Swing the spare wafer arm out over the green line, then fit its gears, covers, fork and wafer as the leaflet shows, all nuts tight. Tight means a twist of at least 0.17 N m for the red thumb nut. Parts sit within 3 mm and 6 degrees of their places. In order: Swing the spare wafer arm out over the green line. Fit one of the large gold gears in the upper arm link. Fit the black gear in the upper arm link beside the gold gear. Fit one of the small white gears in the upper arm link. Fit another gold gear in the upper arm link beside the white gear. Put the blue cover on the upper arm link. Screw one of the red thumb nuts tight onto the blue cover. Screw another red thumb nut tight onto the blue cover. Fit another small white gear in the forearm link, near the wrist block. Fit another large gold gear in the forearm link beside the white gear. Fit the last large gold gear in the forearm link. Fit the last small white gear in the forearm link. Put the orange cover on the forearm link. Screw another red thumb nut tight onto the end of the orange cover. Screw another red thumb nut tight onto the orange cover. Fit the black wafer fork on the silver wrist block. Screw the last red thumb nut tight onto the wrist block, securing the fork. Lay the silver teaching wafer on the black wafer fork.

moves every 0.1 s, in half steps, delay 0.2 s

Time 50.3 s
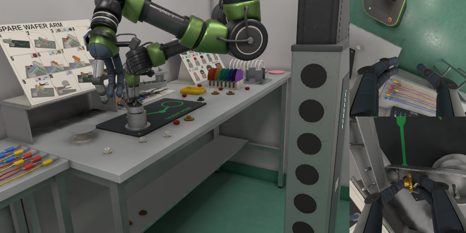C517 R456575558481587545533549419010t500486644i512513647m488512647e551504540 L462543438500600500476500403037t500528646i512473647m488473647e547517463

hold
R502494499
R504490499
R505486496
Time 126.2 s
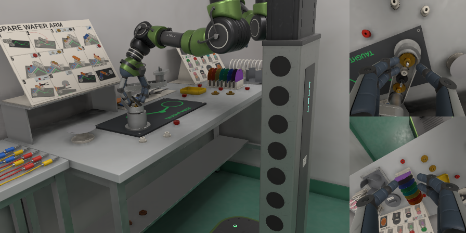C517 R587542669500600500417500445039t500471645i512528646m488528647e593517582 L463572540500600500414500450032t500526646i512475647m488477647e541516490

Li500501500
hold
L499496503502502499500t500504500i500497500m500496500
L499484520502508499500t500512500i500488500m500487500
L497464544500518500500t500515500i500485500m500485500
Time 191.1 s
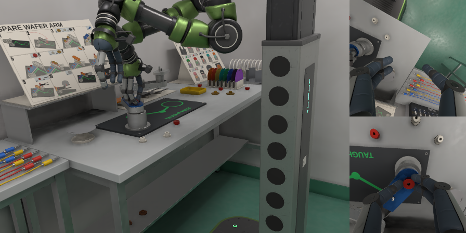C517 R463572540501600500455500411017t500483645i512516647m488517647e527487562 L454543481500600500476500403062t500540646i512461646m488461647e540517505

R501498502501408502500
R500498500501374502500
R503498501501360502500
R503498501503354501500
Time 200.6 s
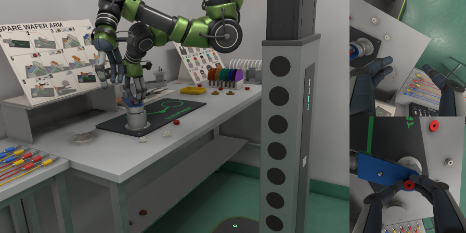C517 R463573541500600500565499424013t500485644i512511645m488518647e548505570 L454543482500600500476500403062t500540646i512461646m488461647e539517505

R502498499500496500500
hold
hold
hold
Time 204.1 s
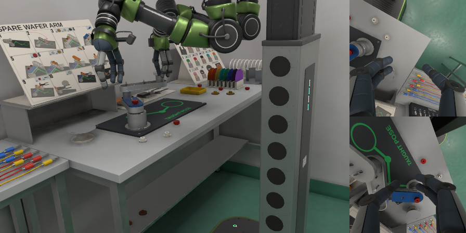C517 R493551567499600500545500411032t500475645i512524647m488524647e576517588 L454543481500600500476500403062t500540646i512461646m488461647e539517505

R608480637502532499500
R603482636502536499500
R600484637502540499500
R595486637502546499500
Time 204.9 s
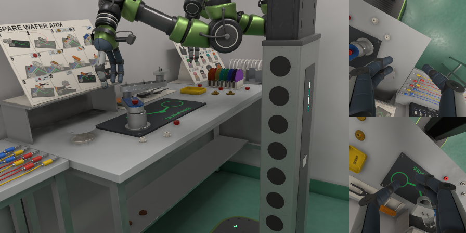C517 R524546610500600499505499400032t500475645i512524647m488524647e607517595 L454543482500600500476500403062t500540646i512461646m488461647e539517505

R590486624502558499500
R592486619504558499500
R593486614504558499500
R597488608504558499500
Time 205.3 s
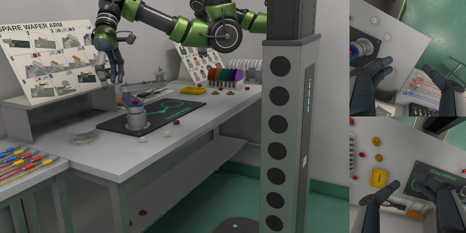C517 R538543630499600499475498403032t500475645i512524647m488524647e611515587 L454543482500600500476500403062t500540646i512461646m488461647e539517505

R601490603502556499500
R605492597501554497500
R610496593501550497500
R617500588503546497500
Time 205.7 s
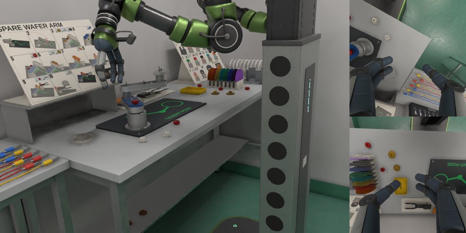C517 R553542646499600499447498415032t500475645i512524647m488524647e606516581 L454543482500600500476500403062t500540646i512461646m488461647e539517505

R621502582503544497500
R621504576501540497500
R616504567502538499500
R599504557502530499500
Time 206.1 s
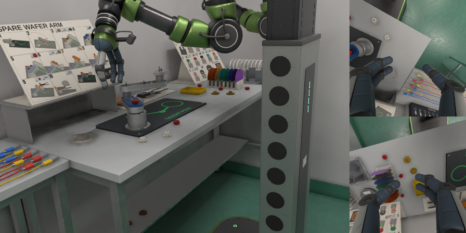C517 R571542659499600499428499431032t500475645i512524647m488524647e599516578 L454543482500600500476500403062t500540646i512461646m488461647e539517505

R581504544501524497500
R562504532501518497500
R545504523501514497500
R527502515
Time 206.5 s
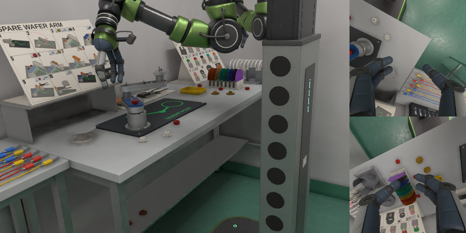C517 R584542667499600499418499442032t500475645i512524647m488524647e593517580 L454543482500600500476500403062t500540646i512461646m488461647e539517505

R515500507
hold
hold
R502500499
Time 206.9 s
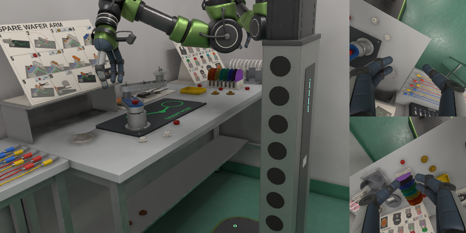C517 R588542669500600500416500445032t500475645i512524647m488524647e592517582 L454543482500600500476500403062t500540646i512461646m488461647e539517505

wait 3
R499500498
hold
R499500498
hold
hold
B499502504
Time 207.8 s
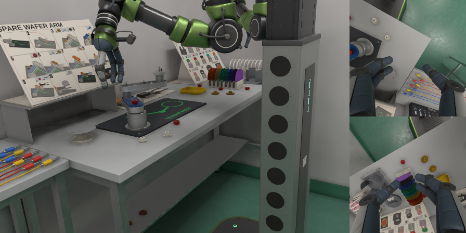C517 R587543669500600500416500445032t500475645i512524647m488524647e593517582 L454543482500600500476500403062t500540646i512461646m488461647e539517505

B498507516
B496515533
B493522549
B491527560
B490530566
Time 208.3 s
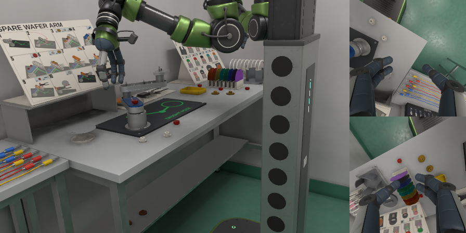C517 R578543667500600499420499440032t500475645i512524647m488524647e587517577 L458542471500600499483499402062t500540646i512461646m488461647e541517497

B490530566
B490528561
R504502505 B492523551
B494516537
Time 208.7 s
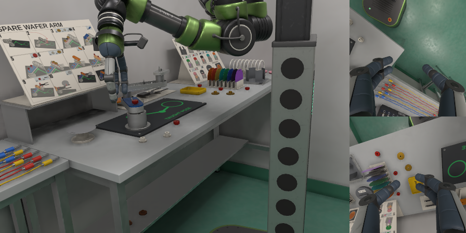C517 R549542650500600500433500426032t500475645i512524647m488524647e576517566 L469543435500600500502500400062t500540646i512461646m488461647e546517478

B497508520
hold
hold
hold
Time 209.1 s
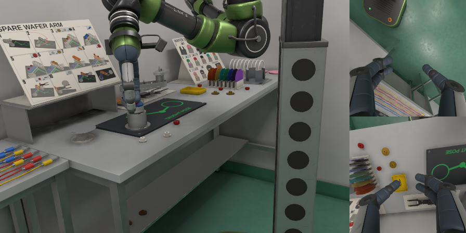C517 R538542641500600500440500420032t500475645i512524647m488524647e572517562 L478543420500600500511500401062t500540646i512461646m488461647e549517472

hold
hold
hold
hold
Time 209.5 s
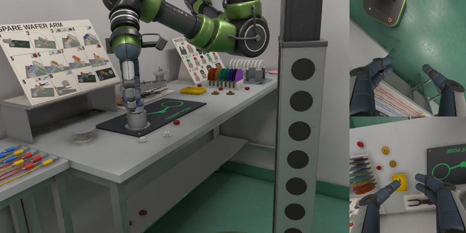C517 R537543643500600499440500420032t500475645i512524647m488524647e573517562 L477543421500600500511500401062t500540646i512461646m488461647e549517472

hold
hold
L497506525500502500500t500495500i500505500m500505500
L490514553500506500500t500488500i500512500m500512500
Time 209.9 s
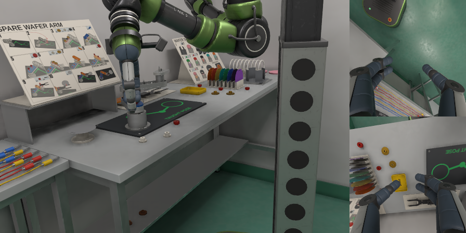C517 R538543642500600500440500420032t500475645i512524647m488524647e573517562 L477543420500600500511500401062t500540646i512461646m488461647e549517472

L482524588500510500500t500488500i500512500m500512500
L479530613500514500500t500488500i500512500m500512500
L476536629500516500500t500497499i500502499m500503499
L480538638502518499500t500493498i500505499m500505499
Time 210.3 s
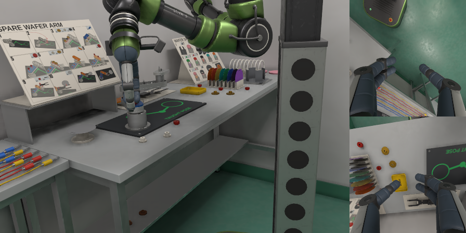C517 R538543642500600500440500420032t500475645i512524647m488524647e573517562 L475545429500600500508500400041t500530646i512471647m488471647e553517471

L484542643503522501500t500499500i500500501m500501500
L493544644503526501500t500495500i500503500m500504500
L501546643503530501500t500500501i500502501m500502501
L512550643503532501500t500498500i500503500m500502500
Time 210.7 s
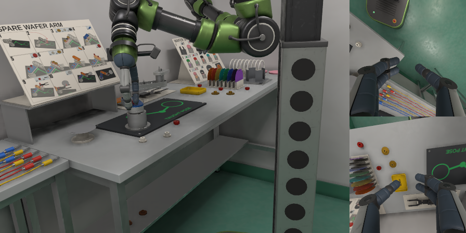C517 R538543642500600500440500420032t500475645i512524647m488524647e573517562 L471551451500600499497499400031t500524645i512475646m488475646e556516465

L522552641502536499500t500501500i500501500
L532554640504540499500t500501500
L540554639504542499500
L545556639504544499500
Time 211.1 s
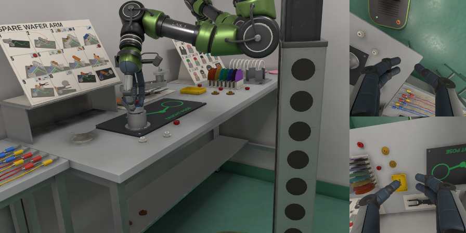C517 R538543642500600500440500420032t500475645i512524647m488524647e573517562 L473559474500600498479498402028t500523645i512477647m488478647e555516458

L549556640502544499500
L552556643502544499500
L555554644504542499500
L558552647504540499500
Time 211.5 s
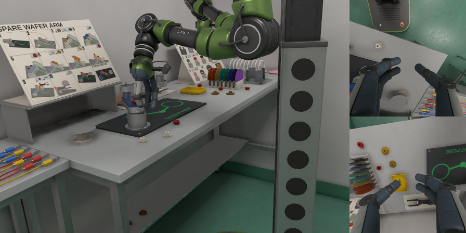C517 R538543642500600500440500420032t500475645i512524647m488524647e573517562 L479568495500600498457498410029t500524645i512477646m488478646e549517454

L559552649504538499500
L561550648504536499500
L559546642504534499500
L554542631504530499500
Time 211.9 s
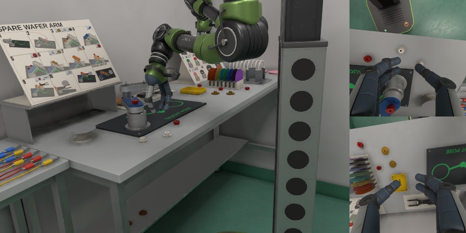C517 R538543642500600500440500420032t500475645i512524647m488524647e573517562 L488577519500600499439499421029t500524645i512477646m488478646e540518459

L546534609502524499500
L537526586502518499500
L527518560502514499500
L520512542
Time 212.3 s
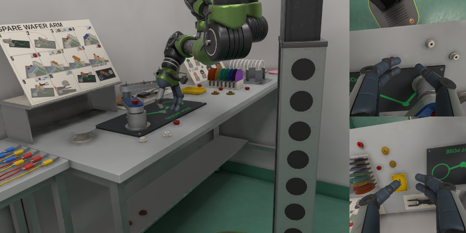C517 R538543643500600500440500420032t500475645i512524647m488524647e573517562 L496583538499600499427499432029t500524645i512477646m488478646e535518471

L513506523502506499500
L507502512
hold
hold
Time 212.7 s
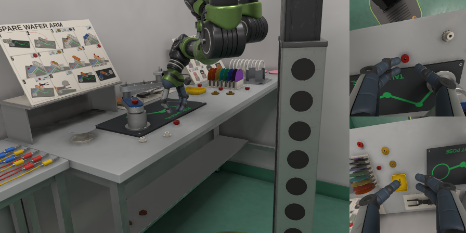C517 R538543643500600500440500420032t500475645i512524647m488524647e573517562 L499585545500600500424499435029t500524645i512477646m488478646e535518474

hold
L502500499
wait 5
L500498496
hold
hold
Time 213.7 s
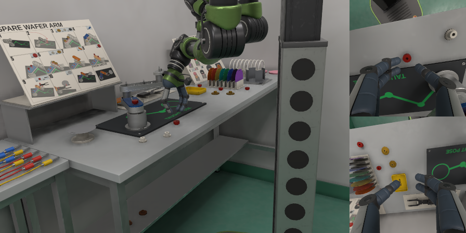C517 R538543642500600500440500420032t500475645i512524647m488524647e573517562 L499585546500600500423500436029t500524645i512477646m488478646e534518475

hold
hold
L501514497
L501528497
L501542497
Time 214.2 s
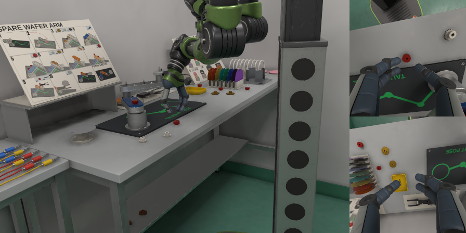C517 R538543642500600500440500420032t500475645i512524647m488524647e573517562 L499586546500600500423500436029t500524645i512477646m488478646e535518474

L501546497
L501544497
L501538497
L501528497
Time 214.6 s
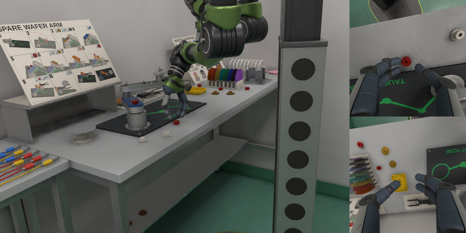C517 R538543642500600500440500420032t500475645i512524647m488524647e573517562 L499593546500600500423500436029t500524645i512477646m488478646e534518476

L501518497
hold
L501504497
hold
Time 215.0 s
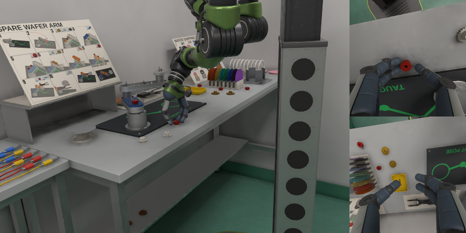C517 R538543642500600500440500420032t500475645i512524647m488524647e573517562 L499596546500600500423500436029t500524645i512477646m488478646e534518477

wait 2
Lt500496500i500505500m500505500
hold
Lt500496500
Lt500496500i500505500m500505500
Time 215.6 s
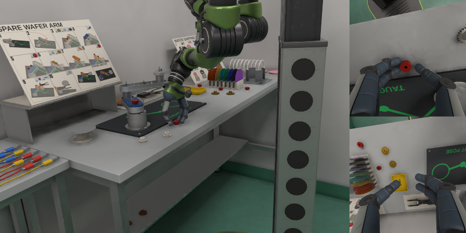C517 R538543642500600500440500420032t500475645i512524647m488524647e573517562 L499597546500600500423500436025t500522645i512479647m488480647e534518477

Lt500496500i500505500m500505500
Lt500496500i500505500m500505500
Lt500498499i500501499m500502499
Lt500494497i500504498m500504498
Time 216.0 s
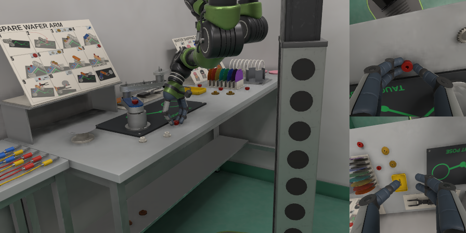C517 R538543642500600500440500420032t500475645i512524647m488524647e573517562 L499597546500600500423500436018t500519646i512483647m488484647e534518477

Lt500490496i500507497m500507497
Lt500490496i500508497
L502488499m500508497
L502468499i500508497
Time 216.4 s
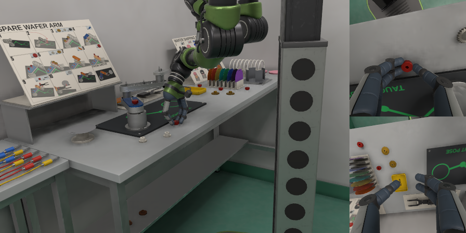C517 R538543642500600500440500420032t500475645i512524647m488524647e573517562 L499597546500600500423500436016t500517645i512484646m488484647e534518477

L488440502
L466414507500498500500
L437396513499496498500
L410388522499494498500
